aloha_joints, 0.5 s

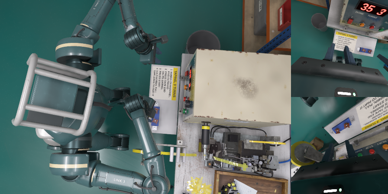R joints 102 14 -91 123 -94 98 -48, 335 -23 878, 31 -13 -94, 41 91 1, 36. L joints 98 65 -69 139 88 -97 68, 367 219 959, 45 -3 -89, -9 -100 -1, 30. Torso joints 255. Base. Camera 315 -126 2012, 0 16 -99, 100 -1 0
[1.709, 1.135, -1.205, 2.423, 1.544, -1.686, 1.178, 0.27, 1.780, 0.250, -1.583, 2.154, -1.633, 1.716, -0.832, 0.33, 0.255, 0.000, 0.000, 0.000]

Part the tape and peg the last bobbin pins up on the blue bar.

[1.711, 1.134, -1.203, 2.421, 1.547, -1.688, 1.178, 0.27, 1.800, 0.246, -1.581, 2.151, -1.612, 1.712, -0.829, 0.33, 0.254, 0.000, 0.000, 0.000]
